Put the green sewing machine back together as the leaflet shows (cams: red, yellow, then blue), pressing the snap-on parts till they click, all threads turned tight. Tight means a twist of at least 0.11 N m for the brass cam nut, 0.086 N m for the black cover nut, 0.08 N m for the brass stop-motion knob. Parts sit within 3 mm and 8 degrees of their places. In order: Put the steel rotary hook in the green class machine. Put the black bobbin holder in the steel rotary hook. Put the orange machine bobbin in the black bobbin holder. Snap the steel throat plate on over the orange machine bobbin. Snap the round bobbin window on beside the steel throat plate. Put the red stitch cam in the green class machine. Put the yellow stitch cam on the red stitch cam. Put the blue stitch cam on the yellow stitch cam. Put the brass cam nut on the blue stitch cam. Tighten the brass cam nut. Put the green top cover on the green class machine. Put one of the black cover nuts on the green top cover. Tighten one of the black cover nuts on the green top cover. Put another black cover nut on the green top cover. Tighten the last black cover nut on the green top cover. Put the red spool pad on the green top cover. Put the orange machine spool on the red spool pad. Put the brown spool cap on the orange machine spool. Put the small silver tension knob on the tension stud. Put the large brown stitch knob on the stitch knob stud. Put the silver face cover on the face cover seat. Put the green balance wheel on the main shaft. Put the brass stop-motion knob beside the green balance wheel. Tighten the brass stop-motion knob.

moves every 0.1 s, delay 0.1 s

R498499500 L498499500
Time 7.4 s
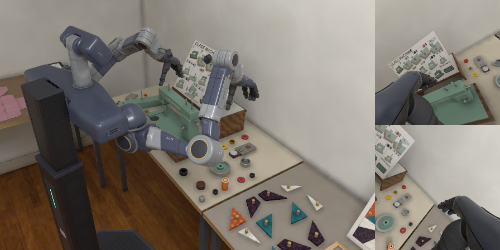C534 R548665530500600500571500570096t515488623i521606624m504606625r487607622l472604602e514668459 L483672590500600500429500430096t515512623i521394624m504394625r487393622l472396602e421653628

Rm500498500
Ri498500500m500481499r500489501l500498501
Ri496500500m500456485r500458494l502476507
Ri495500500m502444462r502436467l506446496
Rm502458456r503448447l507438468
Ri498500500m502482468r502476456l504462454
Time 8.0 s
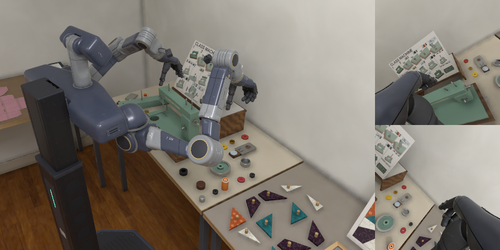C534 R548665530499600500571500570073t515488623i516605624m505548592r489543592l477551598e514668459 L483672590500600500429500430096t515512623i521394624m504394625r487393622l472396602e421653628

Rl502488462
Rm500499494l500500484
Rt500501500i500499500m500500496r500501495l501500494
R499502501t500509501i500491501 L497501503500501499500
R500507504t500513501i500488501m500500498e498502496 L494502507501501498500
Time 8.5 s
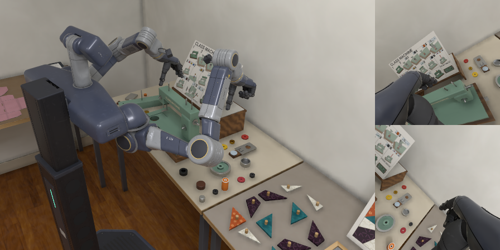C534 R548665530499600500571500570067t515490624i516602625m506544575r490540567l479539560e514669459 L482672590500600500429500430096t515512623i521394624m504394625r487393622l472396602e420653628

R502516508501500500500t500514499i499485495e497504494 L489504515501502497500
R504525511t500512494i500488492e499511495 L483507525502504496500e468505523
R507533514502499501500t500507495i500493493e503520499 L478509533503505494500e454507528
R508539517t500504494e505526502 L475510538503506493500e451518528
R509542518502499500500t500505500i500495499r500500499e505529504 L474511540503506494500e451528526
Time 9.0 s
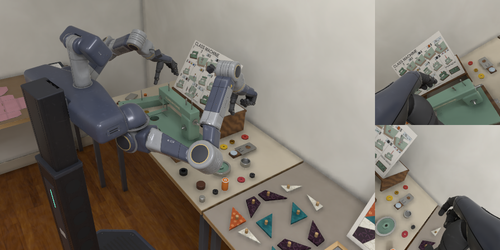C534 R551679536498600502571500571042t515507619i516585618m506544574r490540566l479539559e514673457 L475676603508600504425509435096t515512623i521394624m504394625r487393622l472396602e407656637

R509543519503499501500t501501498i499500500r500499500e506534508 L474512540503505494500e450532521
R509543518t500500498r500499500e505534510 L473511539503504494500e449535516
R509543518502499501500i500503500r501500500e503530509 L472511540503504495500e449537510
R509543518502499501500r500501500 L472511540503503496500e450539505
R509543518502500501500e500514504 L471511539502503496500e453538498
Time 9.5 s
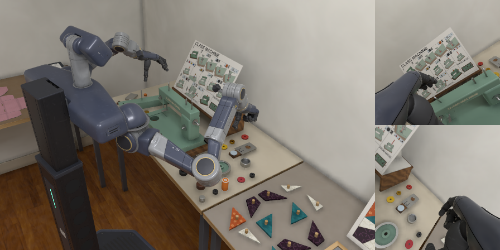C534 R557703547496600506569499572040t516509616i515585617m506544574r490540566l479539559e516690461 L461682625519598508420521443096t515512623i521394624m504394625r487393622l472396602e379674648

R509543518502499501500e500526511 L471510538502502496500e455537493
R509543517502499501500e500533516 L470510538502502497500e459536489
R509543518503499502500e499527514 L470510537502501498500e468538486
R509543518502500502500 L470510537502500498500
R509543518502500502500 L470511536502500498500
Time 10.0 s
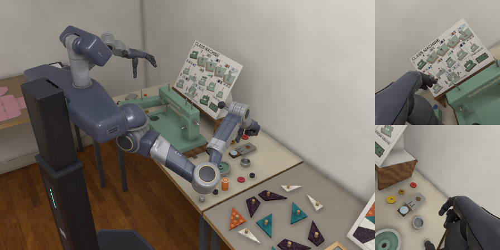C534 R563728557492599509568499573040t515509616i515585617m506544574r490541566l479539559e516704467 L446688647526596511420527447096t515512623i521394624m504394625r487393622l472396602e355695643

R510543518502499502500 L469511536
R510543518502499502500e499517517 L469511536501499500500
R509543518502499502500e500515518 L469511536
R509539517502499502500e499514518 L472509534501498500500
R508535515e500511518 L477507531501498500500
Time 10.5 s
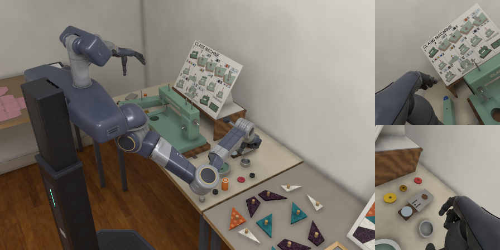C534 R568754569486598512567500575040t515509616i515585617m506544574r490541566l479539559e515716478 L428695669527595513421530446096t515512623i521394624m504394625r487393622l472396602e342710633

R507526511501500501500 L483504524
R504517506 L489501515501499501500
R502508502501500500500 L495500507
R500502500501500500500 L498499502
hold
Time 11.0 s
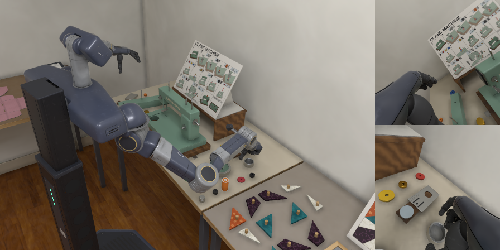C534 R571763572485598513566500575040t515509616i515585617m506544574r490541566l479539559e515718483 L423696677526595514422530445096t515512623i521394624m504394625r487393622l472396602e341711632

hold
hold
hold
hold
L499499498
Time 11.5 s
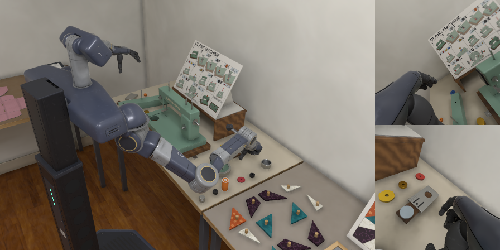C534 R570763572484598514566500575040t515509616i515585617m506544574r490541566l479539559e515719483 L423696677526595515422530445096t515512623i521394624m504394625r487393622l472396602e341711632

R499498499
hold
hold
R500499499
R504500499500502500500
R508500499500504500500
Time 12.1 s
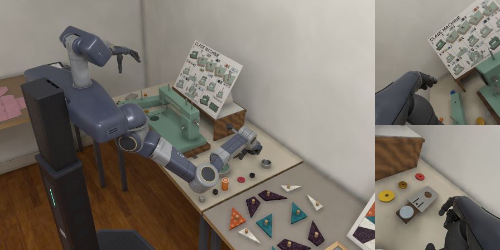C534 R571763572484598514567500574040t515509616i515585617m506544574r490541566l479539559e515718483 L422696677526595515422530445096t515512623i521394624m504394625r487393622l472396602e341711632

R515500498500508500500
R521499496500512500500
R525499495500515499500
R527499495500516499500
R527498495500517500500
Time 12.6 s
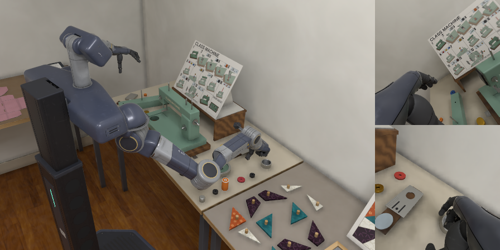C534 R583763571488598517582500557040t515509616i515585617m506544574r490541566l479539559e517716487 L423696677526595515422530445096t515512623i521394624m504394625r487393622l472396602e341711632

R525498496500517500500e506490512
R521499497500516499500e506491512
R517499498500513499500e504493511
R511499499500509499500
R507500499500506500500
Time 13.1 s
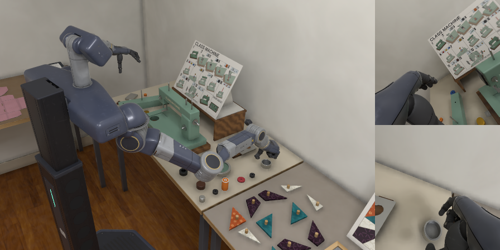C534 R594762570493598519594500534040t515509616i515585617m506544574r490541566l479539559e519712492 L423696677526595515422530445096t515512623i521394624m504394625r487393622l472396602e341711632

hold
hold
hold
R499504499
R500509498
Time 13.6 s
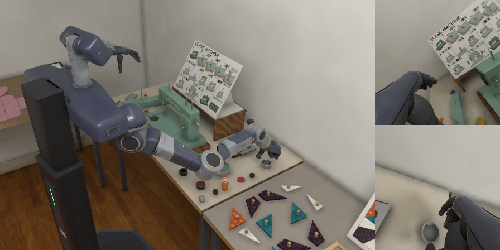C534 R595763570493598520595500531040t515509616i515585617m506544574r490541566l479539559e520712493 L422696677526595515422530445096t515512623i521394624m504394625r487393622l472396602e341711632

R500515499
R500519499
R499519499
R500515499
R499510499
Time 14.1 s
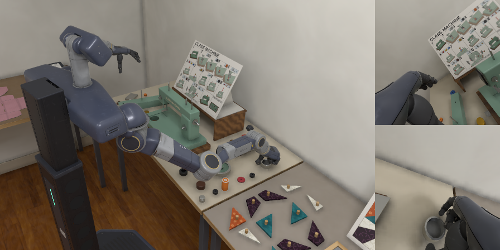C534 R596772569493598519595501531040t515509616i515585617m506544574r490541566l479539559e518715495 L423696677526596515422530445096t515512623i521394624m504394625r487393622l472396602e341711632

R499505499
hold
hold
hold
R500499501
R500499503t500502497i500496494
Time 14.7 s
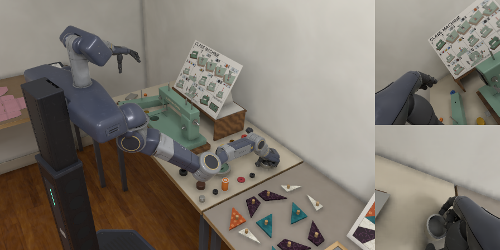C534 R596774569493598519595500531040t515509616i515585617m506544574r490541566l479539559e518716496 L422696677526595515422530445096t515512623i521394624m504394625r487393622l472396602e341711632

Rt500505493i500495493
Rt500505493i500495493
Rt501505494i501496495
Rt501504496i501496497
Rt501505498i501496499
Rt500501500i500499500
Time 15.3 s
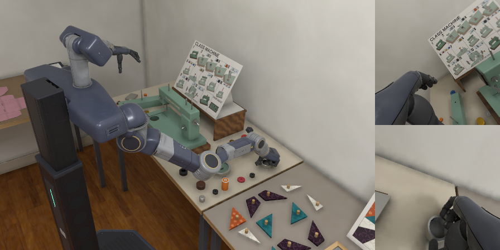C534 R596774570493598519595500531030t516516608i516578608m506544574r490541566l479539559e518716497 L423696677526595515422530445096t515512623i521394624m504394625r487393622l472396602e341711632

Rt499504500i500495499m500500497r500500497l500501498
Rt500507499i501492498l501500497
Rm500500497r500500497l501500497
Rt501510497i501491497m500500497r500500497l501500498
Rm500500497r500500497l500500498
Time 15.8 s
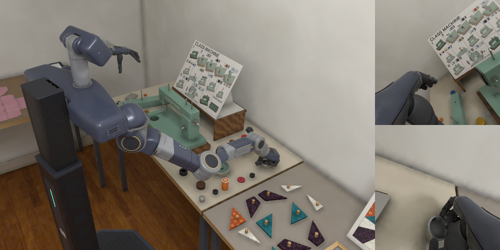C534 R596774570493598519595500531028t516517607i516577608m506544571r490540563l479539557e518716497 L423696677526596515422530445096t515512623i521394624m504394625r487393622l472396602e341711632

Rm500500497r500500497l500500498
Rm500500497r500500497l500500498
hold
Rt500508498m501500497r500501497l500501498
R499497499
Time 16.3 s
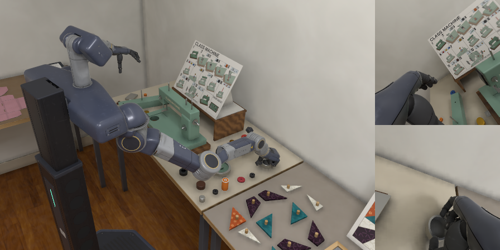C534 R596774570493598520595500531027t516518607i516577608m506544566r490540559l479540553e518716497 L423696677526596515422530445096t515512623i521394624m504394625r487393622l472396602e341711632

R499495500m500500497
R499491500m500501498r500501498l500501499
R497488499
R490484499501501500500e501496488
R482482499r499502499l500501499
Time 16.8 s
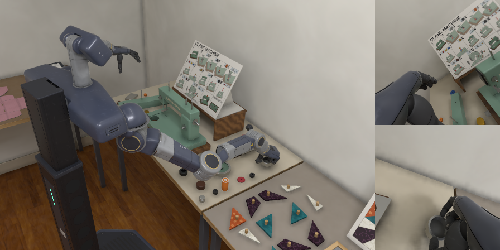C534 R595770571493598520595500531028t516518607i516577608m507545563r490542556l478541551e518715496 L423696677526596515422530445096t515512623i521394624m504394625r487393622l472396602e341711632

R471482499501501500500
R460484500501502500500
R453487500501502501500
R450489499501502501500
R448490499501502501500e488512483
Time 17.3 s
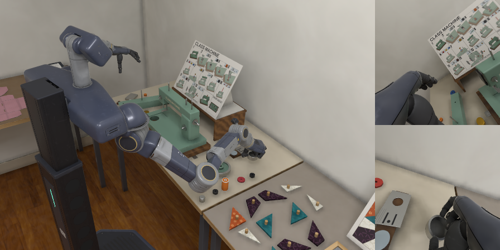C534 R575762571495597522596499527028t516518607i516577608m507545563r490543556l478542551e515719484 L422696677526596515422530445096t515512623i521394624m504394625r487393622l472396602e341711632

R448491500501502501500e489511487
R448492501501502501500e489512492
R448493502501502501500e490512496
R448493504501502501500e492511500
R448493505e493510505
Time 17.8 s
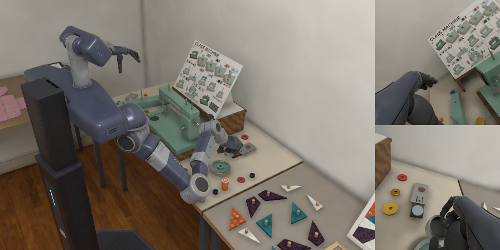C534 R544757572495597525597499522028t516518607i516577608m507545563r490543556l478542551e507727477 L422696677526596515422530445096t515512623i521394624m504394625r487393622l472396602e341711632

R448493506500501501500e495509510
R448494508500502501500e497509515
R448494510500502501500e500508521
R449494512500502501500e501507527
R449495514499502501500e502506534
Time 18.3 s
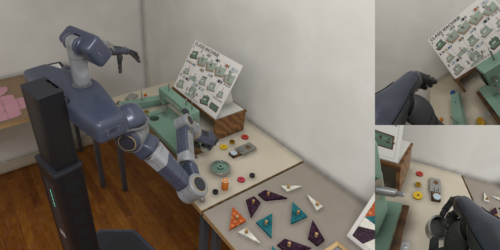C534 R516753577496596526598499519028t516518607i516577608m507545563r490543556l478542551e505732486 L422696677526596515422530445096t515512623i521394624m504394625r487393622l472396602e341711632

R450495516499502500500e501505541
R452496519500502500500e499504546
R453496522500502501500e497502550
R455497525e493499553
R457497528499502500500e488497554
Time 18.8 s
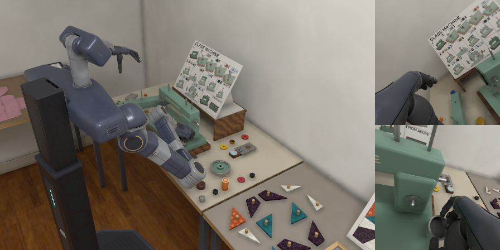C534 R492751587496597526599500515028t516518607i516577608m507545563r490543556l478542551e505734506 L422696677526596515422530445096t515512623i521394624m504394625r487393622l472396602e341711632

R460498531e485493554 L500499498
R462500534500501500500e491482553
R464500536500502501500e489478551
R467500538500502501500e479483546
R470502541499501500500e473486541
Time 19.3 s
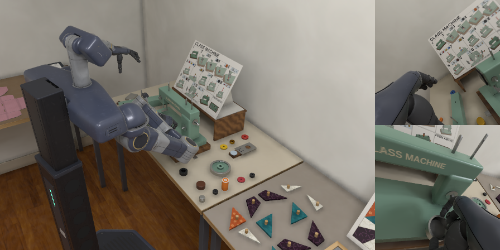C534 R471751606497597525599500511028t516518607i516577608m507545563r490543556l478542551e498727536 L422696677526596515422530445096t515512623i521394624m504394625r487393622l472396602e341711632

R474503543499501500500e471485538
R477504544500502500500e470484535
R480505546500502500500e468483532
R484506547499501500500e466480530
R488506547499501500500
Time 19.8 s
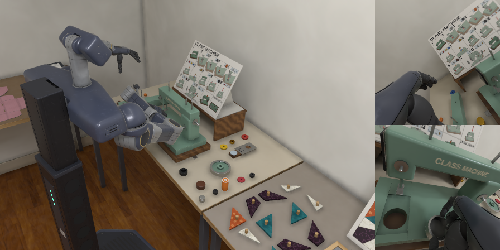C534 R458754631498598522600500507028t516518607i516577608m507545563r490543556l478542551e481718556 L422696677526596515422530445096t515512623i521394624m504394625r487393622l472396602e341711632

R492506543500501500500
R496505536500501500500
R500503526
R502501515
R503500506
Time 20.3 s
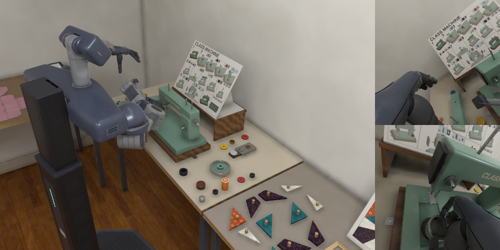C534 R454757651499598520600500505028t516518607i516577608m507545563r490543556l478542551e462707568 L422696677526595515422530445096t515512623i521394624m504394625r487393622l472396602e341711632

hold
R501499499
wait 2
R501500498
R501502498
R502504498
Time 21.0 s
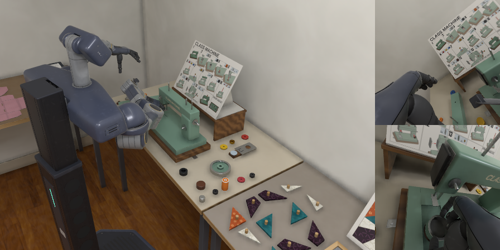C534 R455757652499598521600500505028t516518607i516577608m507545563r490543556l478542551e461707568 L422696677526595515422530445096t515512623i521394624m504394625r487393622l472396602e341711632

R502505498
R502505498
R500505499
R500505499
R500504498
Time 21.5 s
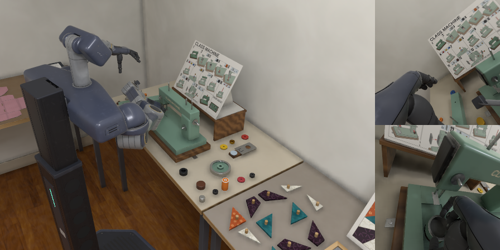C534 R455760652499598521600500505028t516518607i516577608m507545563r490543556l478542551e460708568 L422696677526595515422530445096t515512623i521394624m504394625r487393622l472396602e341711632

R500502498
hold
R500500498
hold
hold
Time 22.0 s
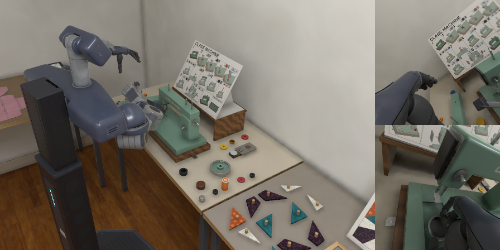C534 R455762652499598521600500505028t516518607i516577608m507545563r490543556l478542551e460709568 L422696677526595515422530445096t515512623i521394624m504394625r487393622l472396602e341711632

hold
hold
hold
R501498498
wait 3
R500500498t499508499i502490497
hold
R500501498
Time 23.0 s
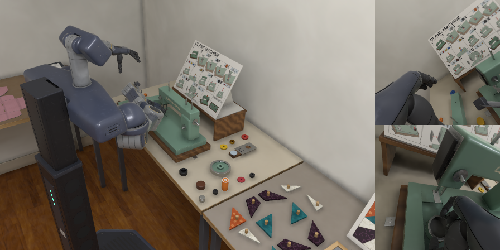C534 R456762652499598521600500505028t516517607i516577607m507545563r490543556l478542551e460709568 L422696677526595515422530445096t515512623i521394624m504394625r487393622l472396602e341711632

R500502498
hold
R500500498t501507498i501493498
Rt500502500i500498500
Rt500499500i500501500
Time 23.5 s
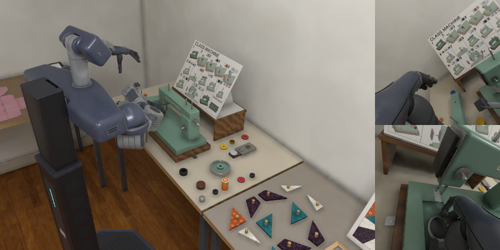C534 R455763652499598521600500505028t515517607i517576607m507545563r490543556l478542551e460709568 L422696677526595515422530445096t515512623i521394624m504394625r487393622l472396602e341711632

Rt499498501i499502501
Rt499497501i499502501
hold
Rt500499501m500499504r500498502l501498502
hold
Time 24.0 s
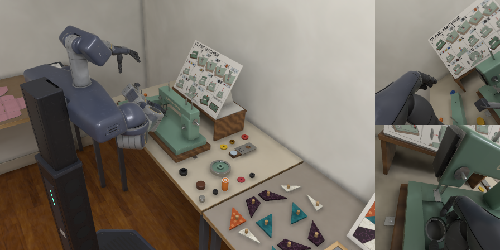C534 R456763652499598521600500505033t514514608i516579609m507545563r490543556l478542551e460709568 L422696677526595515422530445096t515512623i521394624m504394625r487393622l472396602e341711632

Rr500499502
Rr500500501l500500501
R500500499r500500501
hold
Rt500499500
hold
Li499500500m500507500r500502500
Li497500500m500533494r500520501l501508504
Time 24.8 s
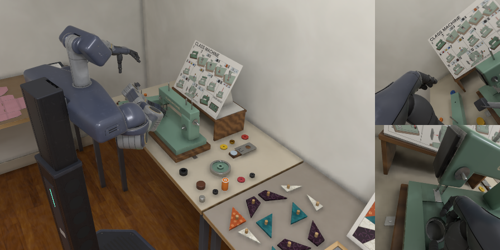C534 R456763652499598521600500505032t515514609i516579609m507544567r490541558l478540553e460709568 L422696677526595515422530445096t515512623i521394624m504394625r487393622l472396602e341711632

Li495500500m501556473r501552487l503537506
Li495500500m502551457r502563458l507561486
Lm502528460r502543447l506554461
Lm501508478r502515460l505528455
Lm501503491r501501486l501504473
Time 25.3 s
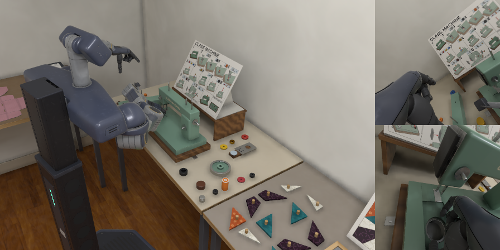C534 R456763652499598521600500505032t515514609i516579609m507544567r490541558l478540553e460709568 L422696677526595515422530445072t515512623i515395624m506455582r489460576l479461580e341711632

Lm500501494r500500498l500500491
Lm500500496r500500498
Ll500500498
hold
Lr500500498l500500498
Ll500500498
Rt500498500
hold
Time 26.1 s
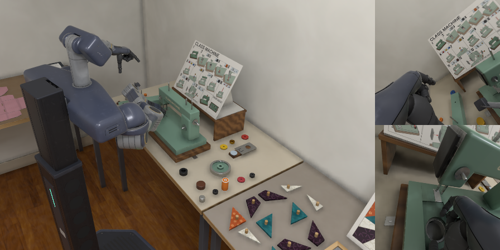C534 R456763652499598521600500505033t515513609i516579609m507544567r490541558l478540553e460709568 L422696677526595515422530445072t515512623i515395624m506456574r490460566l478461560e341711632

hold
Rt500499500
hold
hold
hold
hold
hold
Rt500500501
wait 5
Rt499500500
Le492494498
Le482483496
Le476474494
